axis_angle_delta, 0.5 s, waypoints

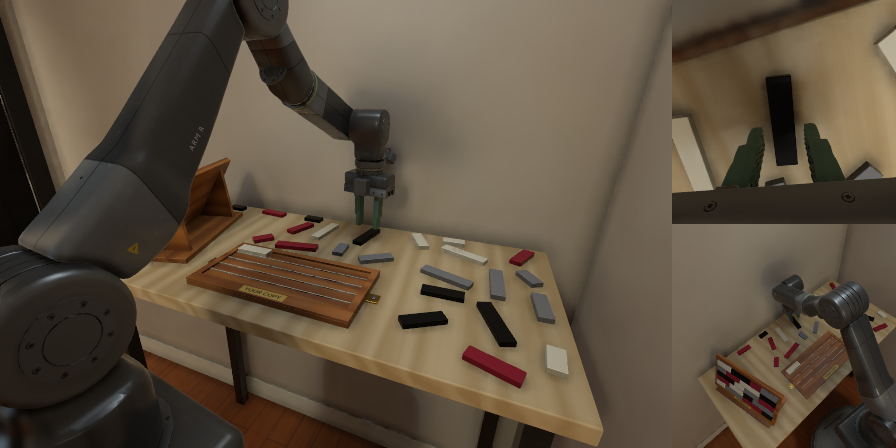R 679 -42 44, 0 0 -100, -7 -100 0, 35. Base. Camera -20 -363 342, 80 47 -37, 51 -86 0

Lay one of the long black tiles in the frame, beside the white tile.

position: -0.1 0.1 -2.4; rotation: 0.68 -0.13 0.72 0.7
base: 0.0 0.0 0.0
